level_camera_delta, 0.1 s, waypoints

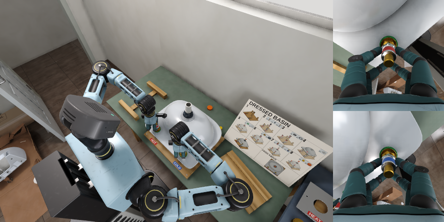R 8 855 346, 0 100 0, -2 0 -100, 22, tips 18 -19 131, 19 20 131, -19 12 129, -19 -11 129. L -142 857 510, 0 100 0, -8 0 -100, 22, tips 19 19 131, 19 -19 131, -19 -8 127, -19 9 127. Base. Camera 1013, -6 81 58, 100 7 0

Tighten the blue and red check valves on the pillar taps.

R504500511500572500485t500512496i500482493m500491496r500509496 L505500512500575500484t500487496i501517494m500505498r500495498 B500500500
